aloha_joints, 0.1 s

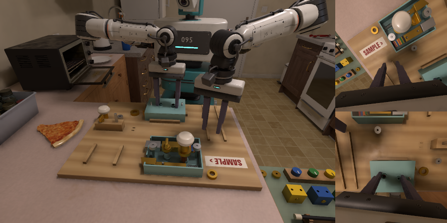R joints 106 23 -94 114 104 -86 91, 350 -43 969, 0 0 -100, -1 -100 0, 69. L joints 118 27 -116 91 115 -78 40, 488 136 980, -1 0 -100, -25 -97 0, 35. Torso joints 343. Base. Camera 968 95 1331, -83 -18 -53, -22 98 0
[2.056, 0.476, -2.032, 1.580, 2.012, -1.366, 0.706, 0.27, 1.844, 0.398, -1.645, 1.997, 1.811, -1.498, 1.588, 0.54, 0.343, 0.000, 0.000, 0.000]

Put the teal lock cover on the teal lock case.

[2.056, 0.476, -2.032, 1.580, 2.012, -1.366, 0.706, 0.27, 1.844, 0.398, -1.645, 1.997, 1.811, -1.498, 1.588, 0.66, 0.343, 0.000, 0.000, 0.000]
